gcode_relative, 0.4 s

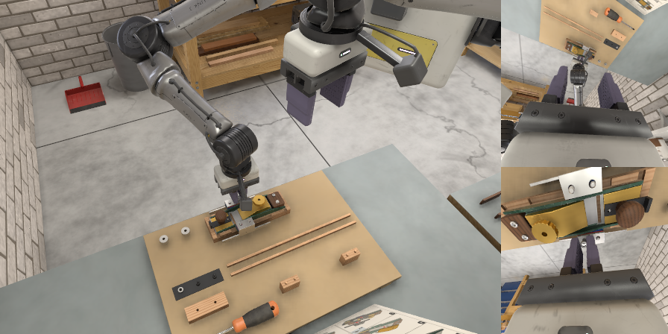R 373 -182 86, 1 0 -100, 82 -57 0, 11. L 439 -1 502, 0 0 -100, 93 -36 0, 52. Base. Camera 807 115 808, -56 -33 -76, -52 86 0

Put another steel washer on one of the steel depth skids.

T1 G91 G1 X0.4 Y0.2 Z-6.9 A-0.3 B0.4 C0.5 S8.5
